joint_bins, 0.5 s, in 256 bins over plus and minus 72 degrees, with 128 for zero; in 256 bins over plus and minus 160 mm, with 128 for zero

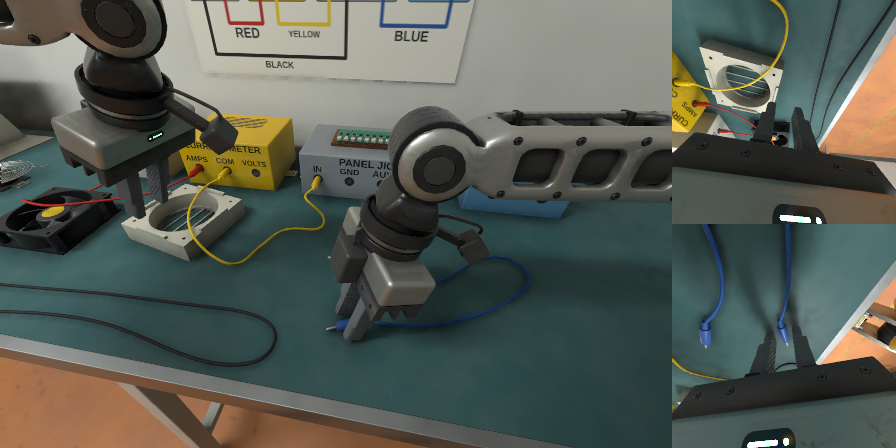R joints 98 25 -92 117 103 -73 -21, 319 11 19, -10 26 -96, -93 -36 0, 24. L joints 140 46 -125 116 105 -95 131, 393 269 118, 10 35 -93, -96 28 0, 24. Torso joints 233. Base. Head 6 39. Camera 125 9 317, 77 8 -63, 10 -99 0

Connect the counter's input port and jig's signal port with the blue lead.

128 128 128 128 127 128 128 0 128 128 128 128 128 128 128 55 128 128 128 128 128 128
